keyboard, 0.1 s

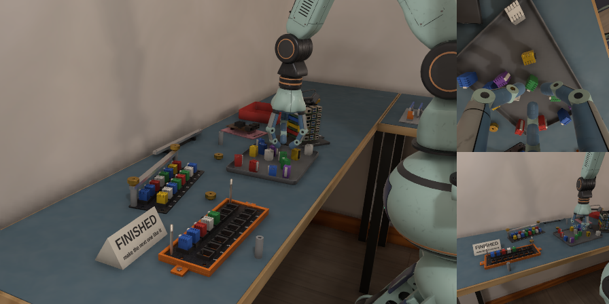R 170 401 1220, -1 100 0, 1 0 -100, 27, tips 0 -22 147, 19 11 147, -19 11 146. Base. Camera 465, 2 34 94, 100 -5 0

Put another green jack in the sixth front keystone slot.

> d1 f6 w1
